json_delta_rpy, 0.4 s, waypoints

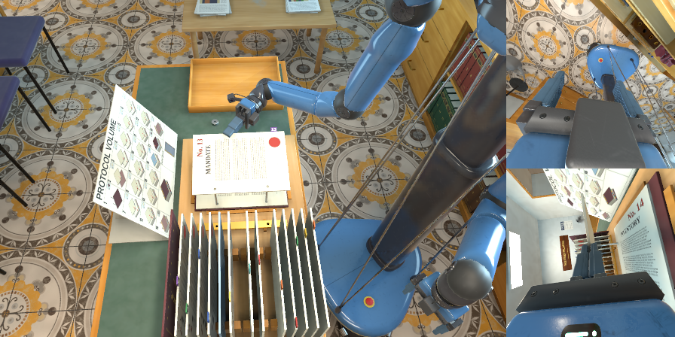R 435 -442 144, 89 44 -10, -5 -11 -99, 5. L 270 281 167, 0 0 -100, 0 -100 0, 94. Base. Camera 743 282 1105, -27 -49 -83, -88 48 1

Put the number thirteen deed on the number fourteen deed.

{"right": {"position": {"x": 0.1, "y": 0.0, "z": -8.1}, "rotation": {"roll": 0.4, "pitch": -0.1, "yaw": 0.0}, "grip": 0.00}, "left": {"position": {"x": -0.1, "y": 0.1, "z": 0.0}}, "base": {"forward": 0.0, "left": -0.1, "turn_left": 0.0}}
